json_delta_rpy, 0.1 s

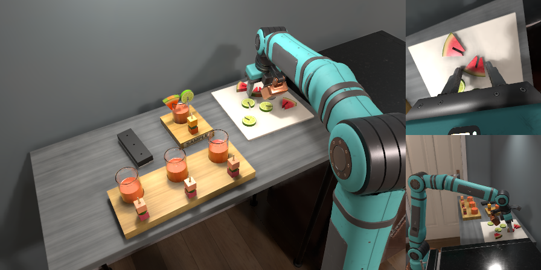R 773 -98 913, 26 2 -97, 8 -100 0, 56. Base. Camera -83 330 1625, 69 -18 -70, -29 -96 -5

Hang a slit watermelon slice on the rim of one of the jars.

{}
